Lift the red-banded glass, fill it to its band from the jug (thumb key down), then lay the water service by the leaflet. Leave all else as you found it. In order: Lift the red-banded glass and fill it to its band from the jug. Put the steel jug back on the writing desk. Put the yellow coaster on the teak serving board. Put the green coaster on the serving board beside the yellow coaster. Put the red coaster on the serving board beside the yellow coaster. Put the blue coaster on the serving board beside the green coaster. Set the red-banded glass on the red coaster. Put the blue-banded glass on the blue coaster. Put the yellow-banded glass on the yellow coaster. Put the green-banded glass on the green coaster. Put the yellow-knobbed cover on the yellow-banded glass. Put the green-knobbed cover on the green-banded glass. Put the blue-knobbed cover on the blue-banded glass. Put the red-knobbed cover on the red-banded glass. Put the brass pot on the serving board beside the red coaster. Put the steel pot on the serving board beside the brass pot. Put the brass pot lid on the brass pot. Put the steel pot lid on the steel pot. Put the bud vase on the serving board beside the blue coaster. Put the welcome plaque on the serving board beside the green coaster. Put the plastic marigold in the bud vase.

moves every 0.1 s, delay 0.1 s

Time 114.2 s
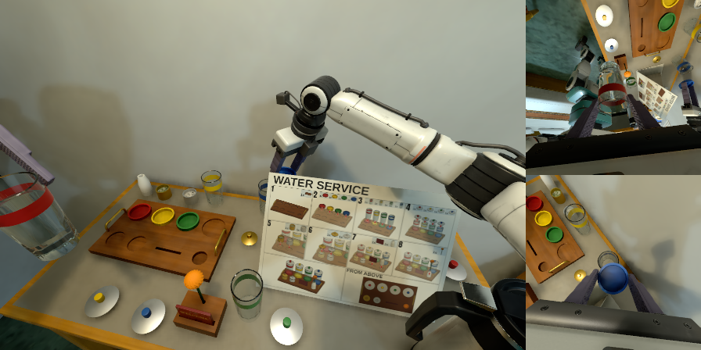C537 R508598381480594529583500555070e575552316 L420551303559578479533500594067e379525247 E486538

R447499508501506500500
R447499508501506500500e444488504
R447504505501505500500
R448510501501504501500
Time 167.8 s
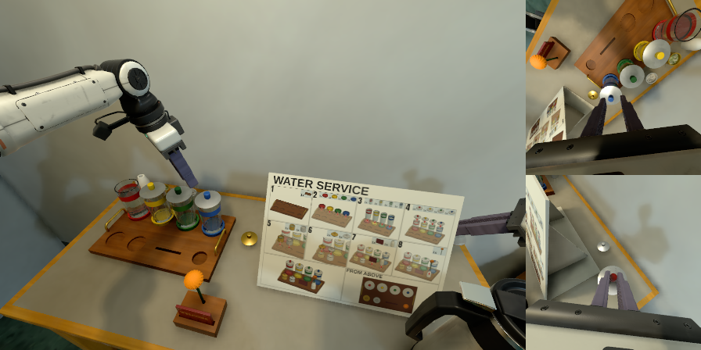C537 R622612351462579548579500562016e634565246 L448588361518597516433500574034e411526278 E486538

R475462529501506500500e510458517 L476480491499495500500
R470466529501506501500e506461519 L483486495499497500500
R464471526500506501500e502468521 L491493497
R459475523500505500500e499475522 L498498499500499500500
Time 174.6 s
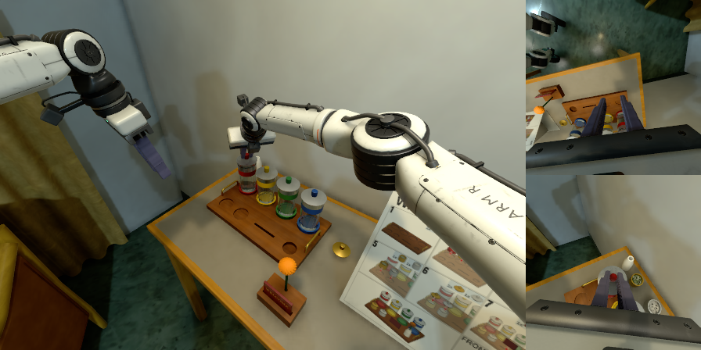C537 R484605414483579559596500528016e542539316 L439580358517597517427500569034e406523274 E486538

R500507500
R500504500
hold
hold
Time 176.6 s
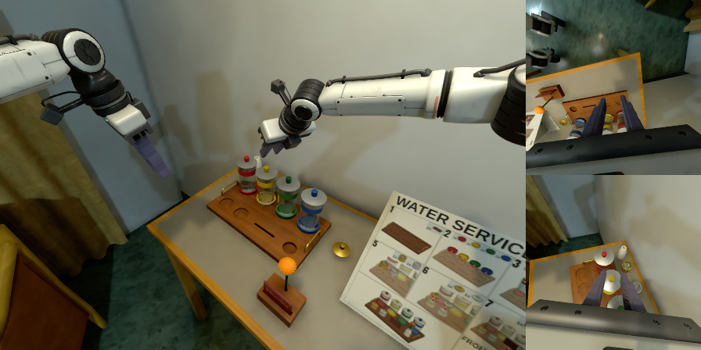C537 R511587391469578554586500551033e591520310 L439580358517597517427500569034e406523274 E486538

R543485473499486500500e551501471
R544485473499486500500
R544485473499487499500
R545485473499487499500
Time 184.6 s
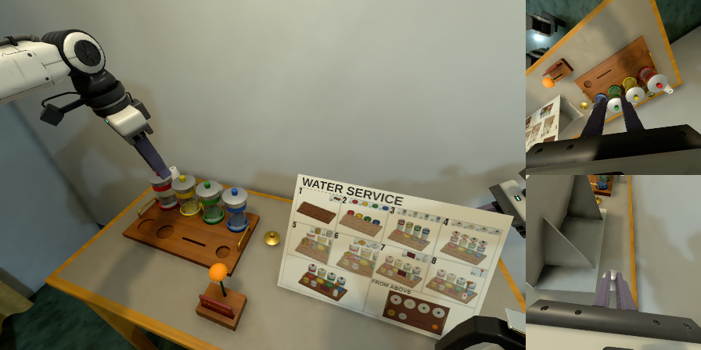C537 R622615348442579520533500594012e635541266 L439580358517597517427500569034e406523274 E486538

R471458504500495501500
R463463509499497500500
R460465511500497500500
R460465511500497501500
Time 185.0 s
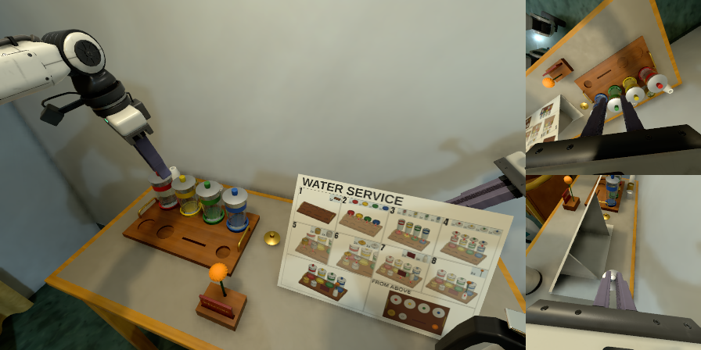C537 R607595350441579516526500597012e635539265 L439580358517597517427500569034e406523274 E486538

R460465510500497501500
R460466511
R459466510500498501500
R458467509500498501500
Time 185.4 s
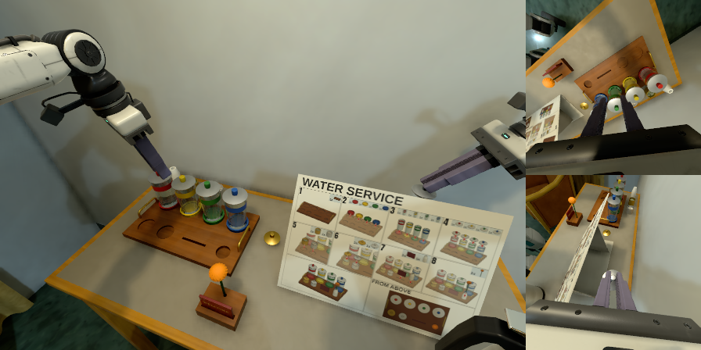C537 R589580355440579514523500597012e633538271 L439580358517597517427500569034e406523274 E486538

R457470507
R454473505500501500500
R452477502500504500500e494492511 Le500500499
R450481499500505501500e495491508
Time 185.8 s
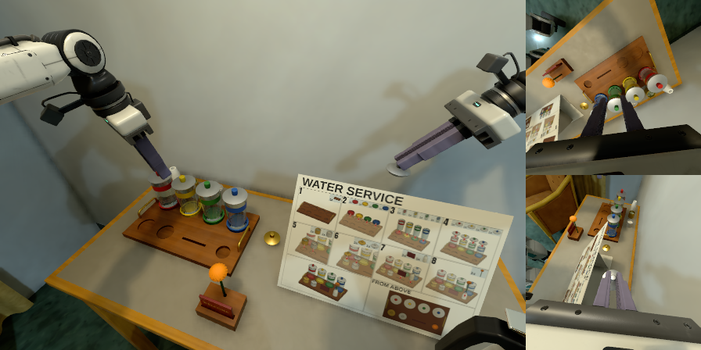C537 R569568356441579515525500597012e630535278 L439580358517597517427500569034e406523274 E486538

R449486496500507501500
R449491494500508501500
R449493492500509501500
R450495491500510501500
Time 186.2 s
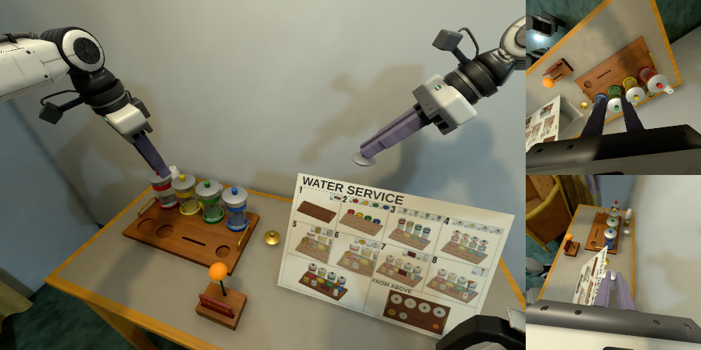C537 R549563354442579521534500594012e627532282 L439579358517597517427500569034e406522274 E486538

R459496492500508501500
R470497494500506501500
R484499497
R496500500500501500500
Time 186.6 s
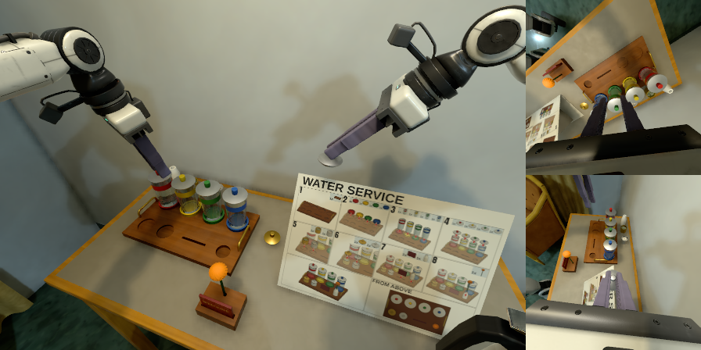C537 R532561351445579528545500589012e624531286 L439579358517597517427500569034e406522274 E486538

R500500500
hold
hold
B500500505
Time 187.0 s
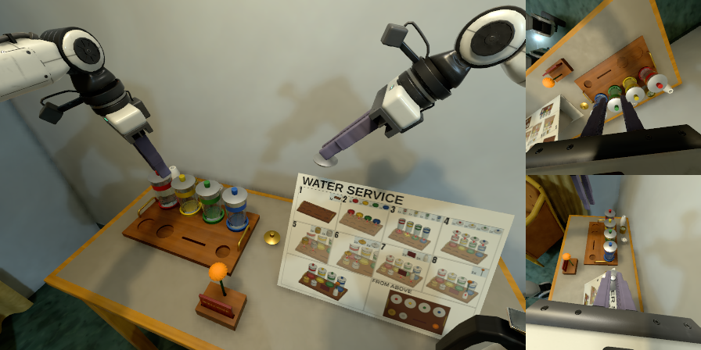C537 R532561351445579528545500589012e624531286 L439579358517597517427500569034e406522274 E486538

B500500514
B500500523
L499500500 B500500532
R499500500 L499500500 B500500541
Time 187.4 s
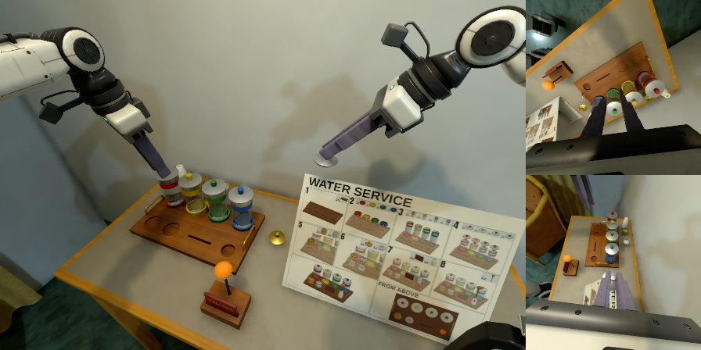C537 R532561351445579528545500589012e623531288 L439579358517597517427500569034e405522273 E486538

L499500499 B500500549
B500500556
R499500500 L499500500 B500500562
B500500568
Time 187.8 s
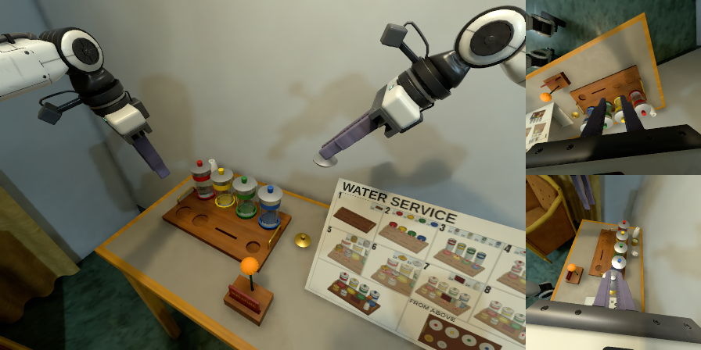C537 R532561351445579527545500589012e622531289 L438579357517597518427500569034e404522271 E486538

B500500572
R499499500 L499500499 B500500575
B500500578
B500500579
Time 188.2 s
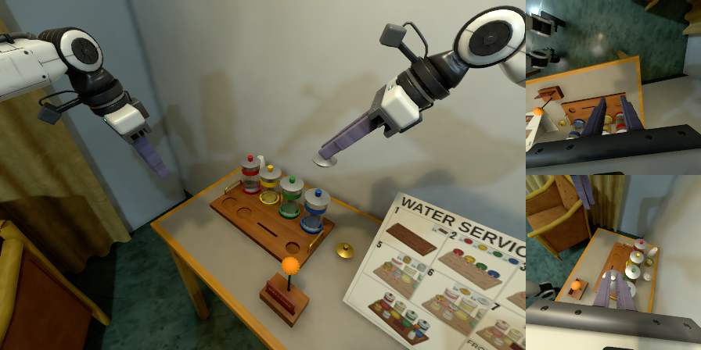C537 R531561351445579527545501589012e621531290 L438579357517597517427500569034e403522271 E486538

R500500500 B500500579
B500500578
B500500575
B500500571
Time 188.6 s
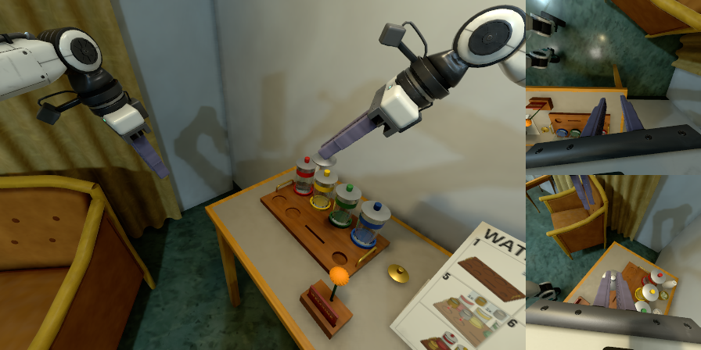C537 R531561351445579527545500589012e621531290 L438579357517597518427500569034e404522271 E486538

B500500567
B500500561
R501500500 L501500500 B500500555
B500500548
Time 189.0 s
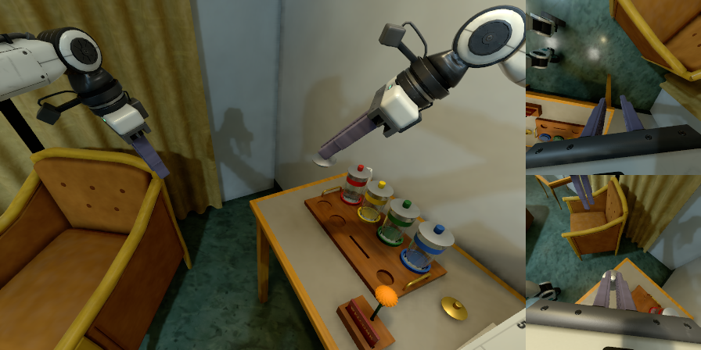C537 R532561351445579527545500589012e624531286 L438579357517597518427500569034e405522274 E486538

B500500539
B500500530
L501500501 B500500522
R501500499 B500500513
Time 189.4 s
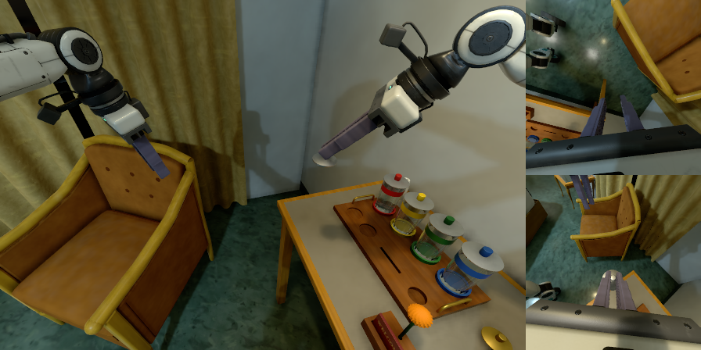C537 R532561351445579528545500589012e623531287 L438579357517597518427500569034e405522273 E486538

R502500499 L502500500 B502500504
L501500500 B508500500
B519500499
R499501502 B530500500
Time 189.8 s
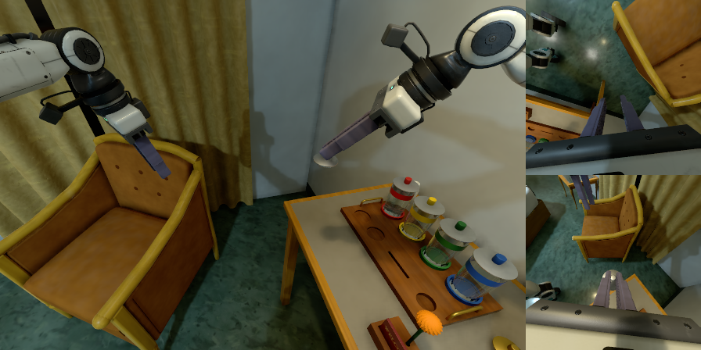C537 R532561351445579528545500589012e623531288 L439579358517597518427500569034e405522276 E486538

B540500500
B548500501
B555500501
B561500500
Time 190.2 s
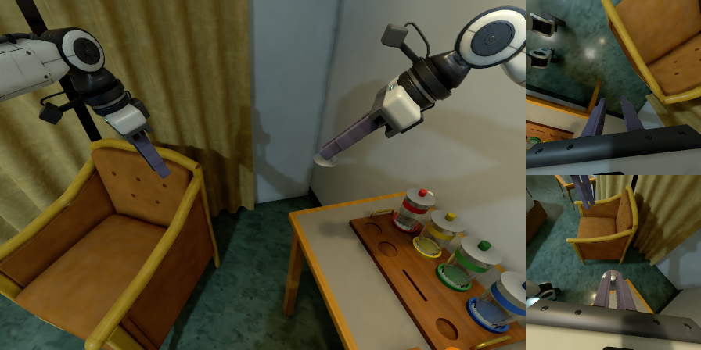C537 R532561351445579528545500589012e623531289 L439579358517597518427500569034e405522278 E486538

B564500500
B564500500
B563500501
B561500501
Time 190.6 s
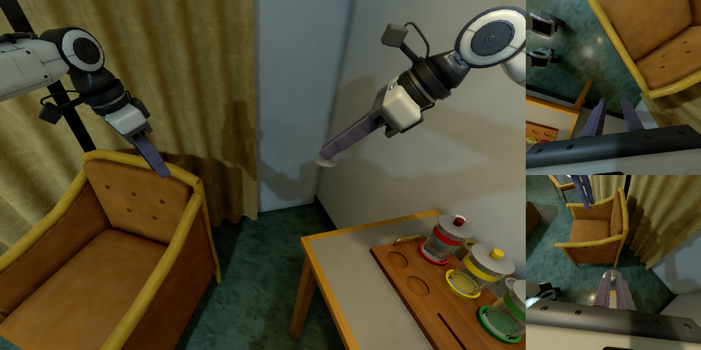C537 R532561351445579528545500589012e623531289 L439579358517597517427500569034e405522278 E486538

B557500500
B550500500
B542500500
B533500500
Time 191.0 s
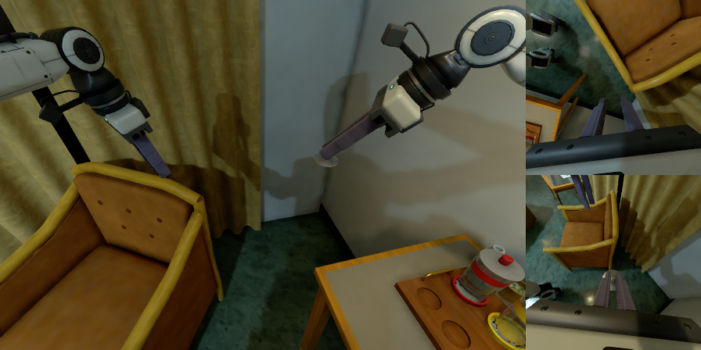C537 R532561351445579527545501589012e624531285 L439580357517597517427500569034e406522274 E486538

B523500500
B512500500
B503500499
B499500495
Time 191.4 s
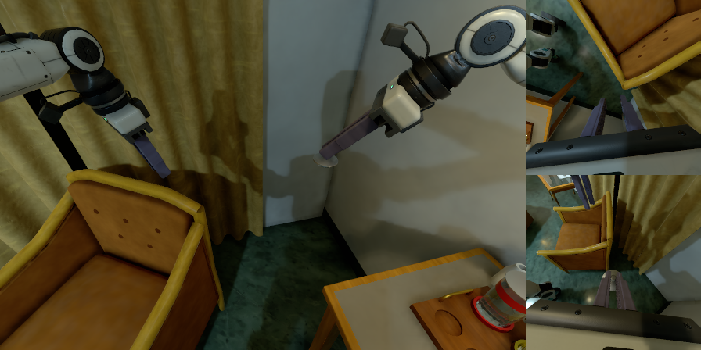C537 R532561351445579527545501589012e624531286 L439580358517597517427500569034e406522274 E486538

B499500488
B500500482
B501500476
R501500500 L501500500 B501500470
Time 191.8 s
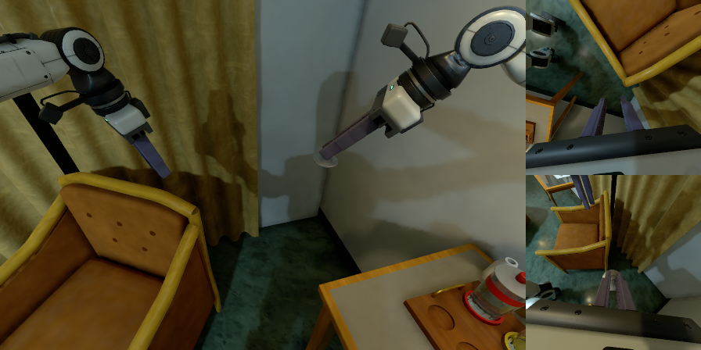C537 R532561351445579528545500589012e624531286 L439579358517597517427500569034e406522274 E486538

B500500464
R501500500 B500500459
L501499500 B500500454
B500500449
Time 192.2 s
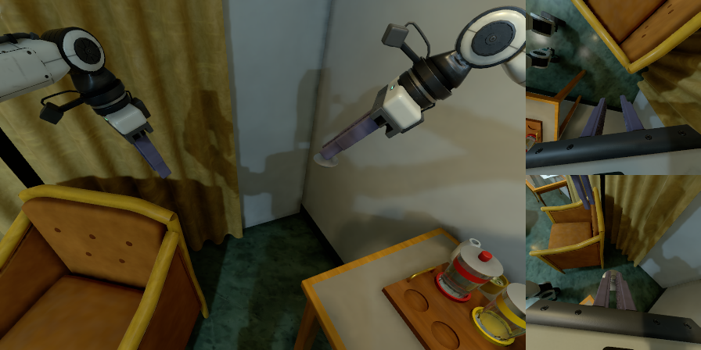C537 R532561351445579528545500589012e624531286 L439579358517597517427500569034e406522275 E486538

B500500444
B500500440
R501500500 B500500436
B500500432
